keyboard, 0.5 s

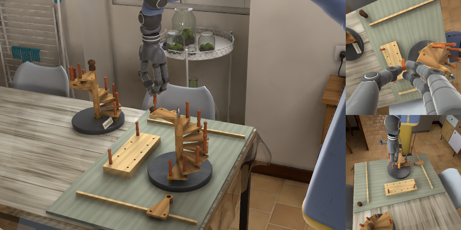R -93 688 1526, -2 100 1, 71 2 -71, 2, tips 0 -13 177, 15 14 179, -15 9 177. Base. Camera 1735, -1 46 89, 100 3 0

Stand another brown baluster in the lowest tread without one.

> d53 r16 s34 q5 x2
